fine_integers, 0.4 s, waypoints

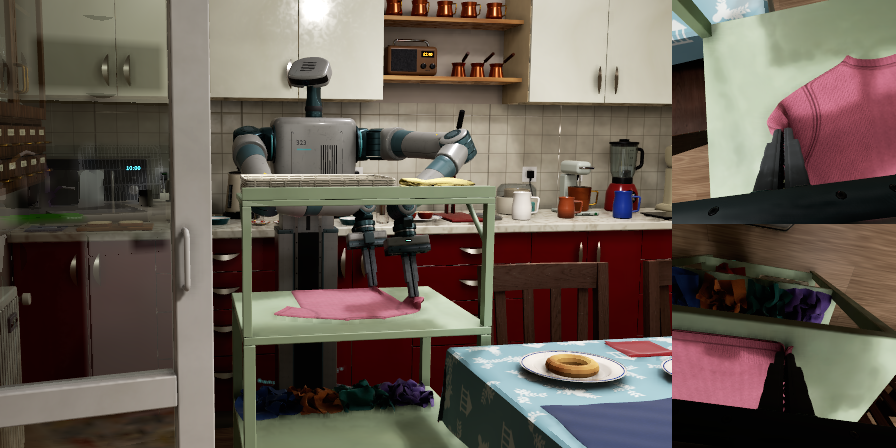R 477 122 826, 34 6 -94, 0 100 7, 3. L 732 180 844, 34 6 -94, 0 -100 -6, 3. Base. Camera 2793 -467 1301, -97 20 -12, 20 98 1
47682,12192,82557,146,27917,920,291,73157,18003,84360,-30362,83,-5295,289,0,0,0

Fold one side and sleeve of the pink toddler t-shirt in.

47743,11331,83778,428,27846,2535,16,73229,14856,87192,-29252,375,-4991,14,-22,-19,-12
